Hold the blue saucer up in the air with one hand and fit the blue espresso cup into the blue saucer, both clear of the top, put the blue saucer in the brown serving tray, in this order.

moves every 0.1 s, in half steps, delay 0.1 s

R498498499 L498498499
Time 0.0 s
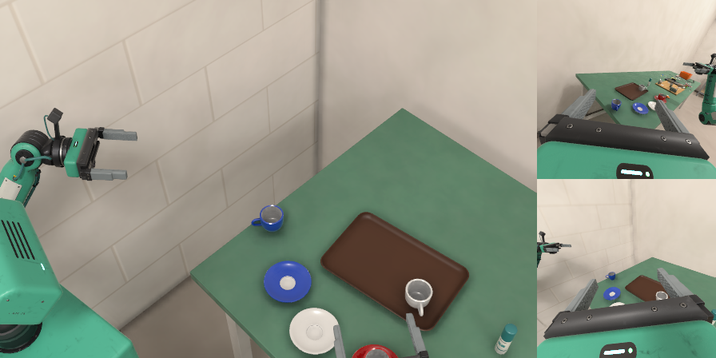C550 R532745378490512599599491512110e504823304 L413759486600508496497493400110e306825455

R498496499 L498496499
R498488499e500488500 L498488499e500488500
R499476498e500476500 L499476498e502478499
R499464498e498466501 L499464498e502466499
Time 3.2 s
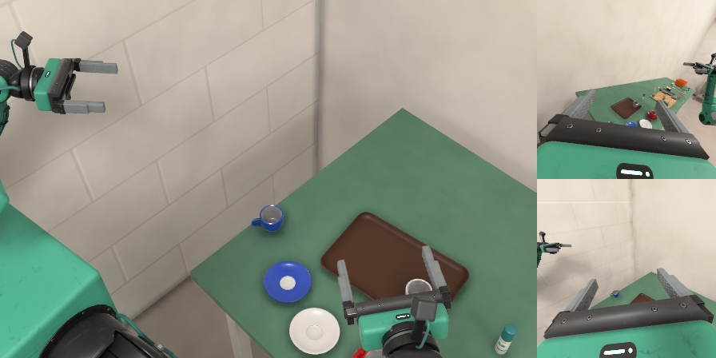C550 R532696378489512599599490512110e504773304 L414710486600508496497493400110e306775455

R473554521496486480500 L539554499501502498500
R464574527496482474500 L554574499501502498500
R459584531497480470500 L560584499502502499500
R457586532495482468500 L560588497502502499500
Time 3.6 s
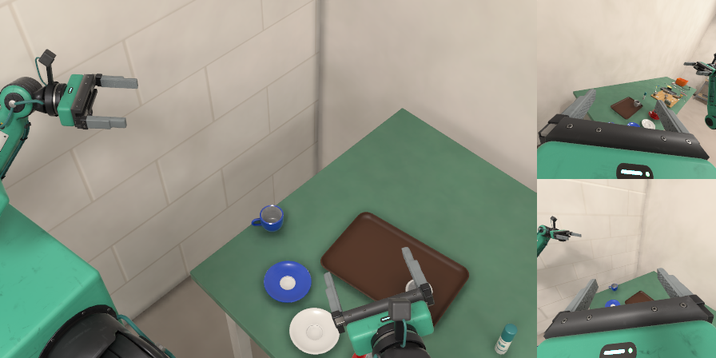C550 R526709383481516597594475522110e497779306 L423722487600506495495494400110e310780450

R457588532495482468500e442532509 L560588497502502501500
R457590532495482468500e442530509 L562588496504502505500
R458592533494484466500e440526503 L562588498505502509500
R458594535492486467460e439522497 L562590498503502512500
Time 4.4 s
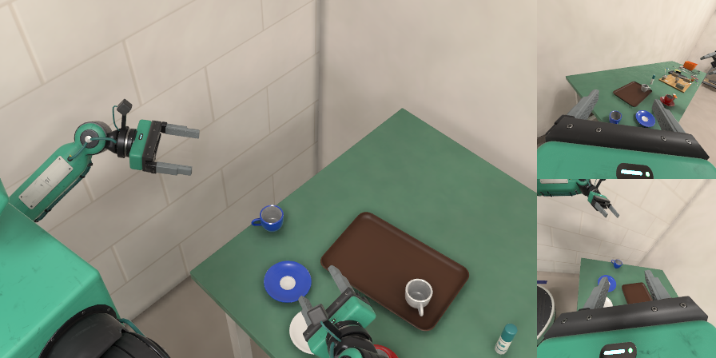C550 R510748398473535590566439544055e470790306 L450760487598518492492497400088e325788442

R462594534493498469471 L556590500505502530500e550502521
R462594534493500469500 L554588499504502534500e553498524
R465594536495506468500 L549584498505502538500
R465594536495510468500e405502497 L548582498507502538500
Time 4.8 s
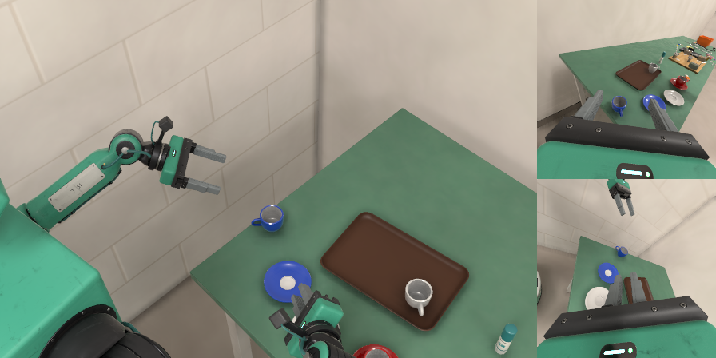C550 R502769406482544588550427547016e455793304 L462780487591540491491498400084e335788446

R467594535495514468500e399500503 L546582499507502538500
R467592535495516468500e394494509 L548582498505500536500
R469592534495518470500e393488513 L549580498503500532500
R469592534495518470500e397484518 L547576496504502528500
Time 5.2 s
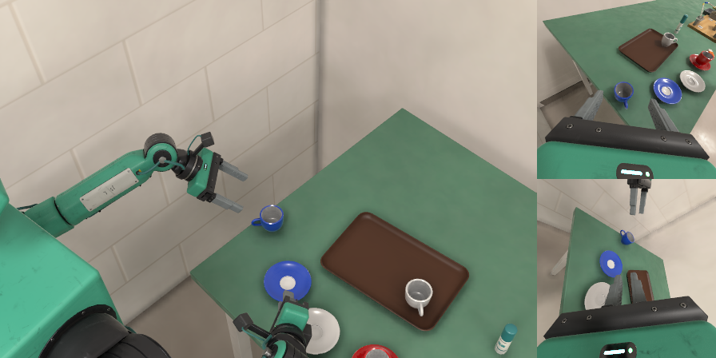C550 R495789413502549587537419545016e434792304 L473798487578563492491499400084e347787452

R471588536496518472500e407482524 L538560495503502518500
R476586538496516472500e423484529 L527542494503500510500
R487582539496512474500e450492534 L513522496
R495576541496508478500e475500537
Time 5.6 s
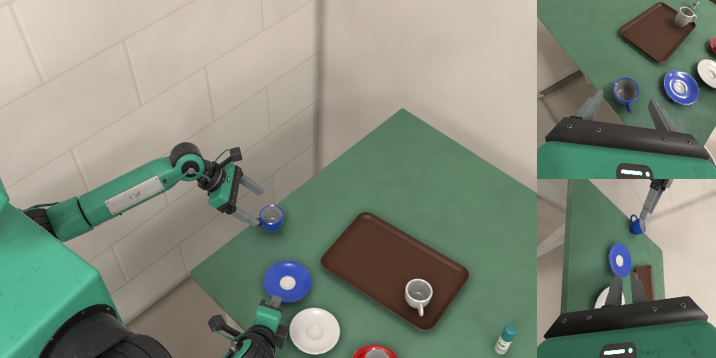C550 R490808422522549584525414544016e414789308 L481810487570571493490500401084e358785453

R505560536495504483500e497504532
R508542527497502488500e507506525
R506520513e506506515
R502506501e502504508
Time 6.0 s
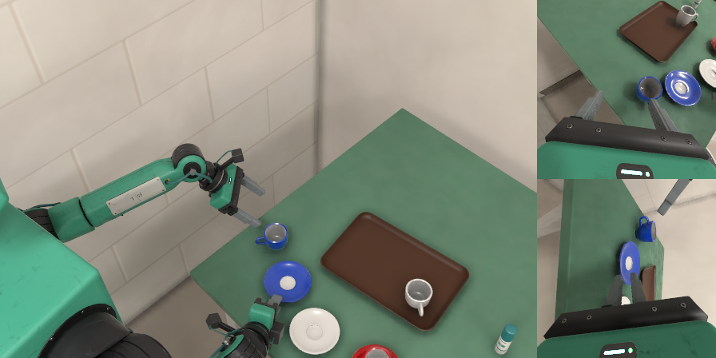C550 R491820429530548582516412545016e412789313 L481810487570571493490500400084e359785453

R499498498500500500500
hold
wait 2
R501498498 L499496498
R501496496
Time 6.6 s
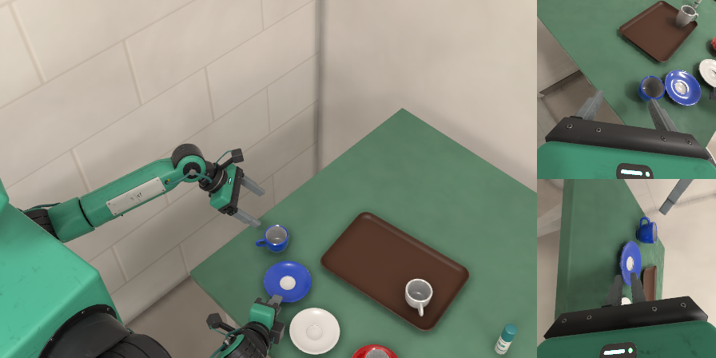C550 R491820429530548582516412545016e412790314 L481810487570571493490500400084e359785453

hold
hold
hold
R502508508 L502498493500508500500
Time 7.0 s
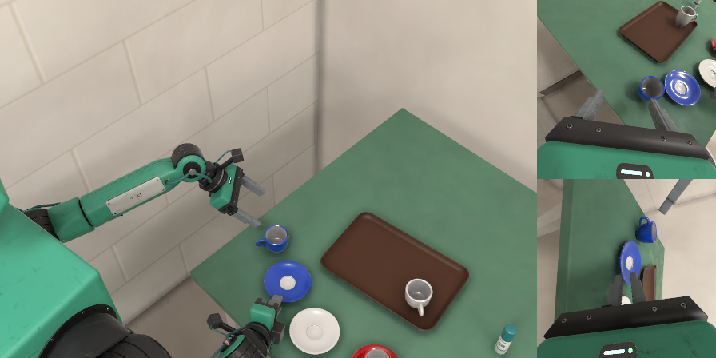C550 R491820429530548582516412545016e412790314 L481810487570571493490500400084e359785453

R505516515 L504498486500516500500
R507520523 L506500479500524500500
R507520525500498500500 L508500472500532500500
R507514523 L510498470500536500500
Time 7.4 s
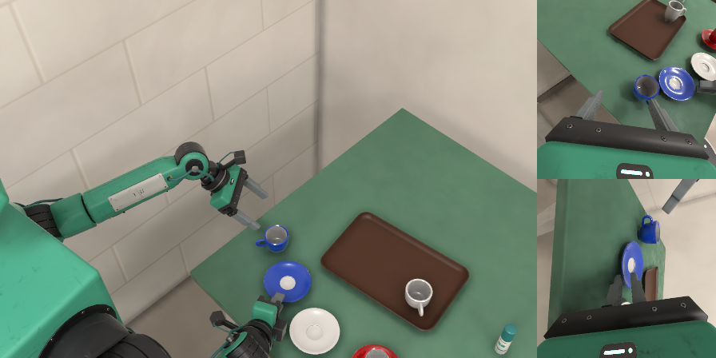C550 R492824432530548582516412545016e414791316 L482810484568572484477500403084e360784455

R507508517 L510498470501538502500
R502502508 L508498471500538500500
R501500502 L508498471500536500500
L505500475498530501500e531486507
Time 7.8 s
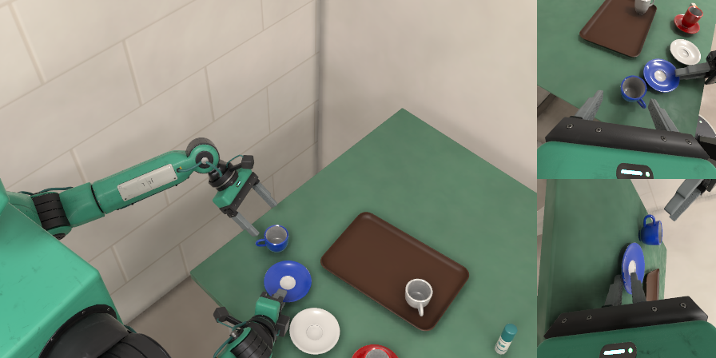C550 R493825435529548582516412546016e416792319 L484810478561572467452500412084e364780460

L504498484498520501500
L502500491500510500500
hold
hold
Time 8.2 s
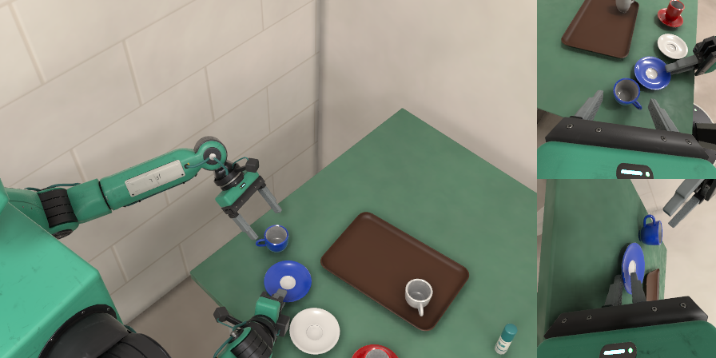C550 R493825435529548582516412546016e417792319 L485810475556572459441500419084e369778461

hold
L507508494
L513520488
L522530481
L527536477501500502500
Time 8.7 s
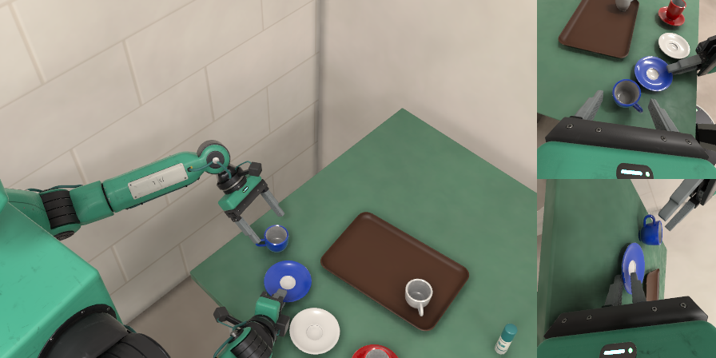C550 R493825435529548582516412546016e417792319 L487813474556572459441500419084e370778461

L525532478
L518522484
L508512491
hold
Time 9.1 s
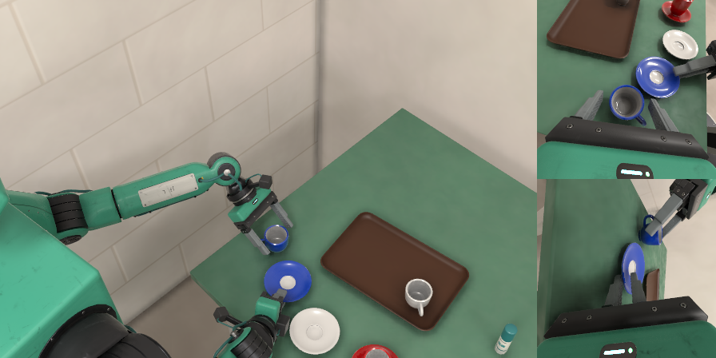C550 R493825435529548582516412546016e417792319 L492820470555573459441500419084e375778458

hold
hold
R500500500500500500484 L498498499500500500460
L499498498500500500460
L499498498500500500460
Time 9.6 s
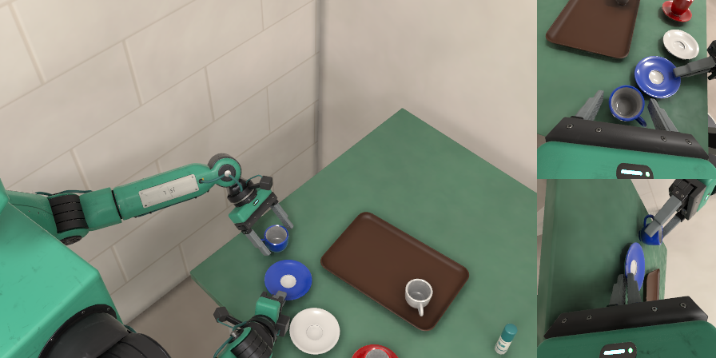C550 R493825435529549582516413546004e417792319 L492820470555573459441500419071e375778458

L499498498500500500460
R498496499 L498498499500500500490
L498498499500500500490
L498498499500500500490
hold
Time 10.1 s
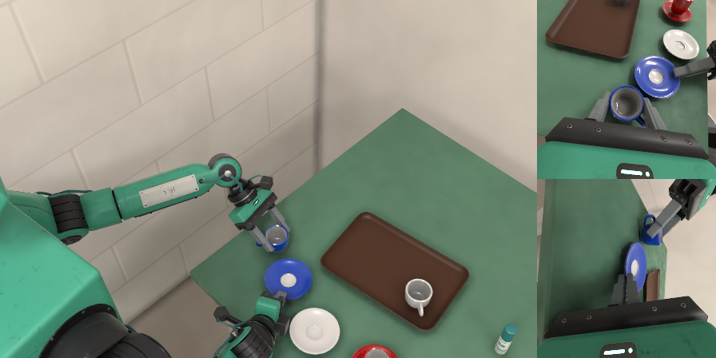C550 R493825436529549582516413546003e417792319 L492820470555573459441499419057e375778458

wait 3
R499484498500498500500 L500478500500496500500
R500468500500494500500 L502454499500490500500
R501444510500486500500e526508505 L506424498502484499500e492502502
R503430524502480499500e549514510 L508402493500478500500e496502499
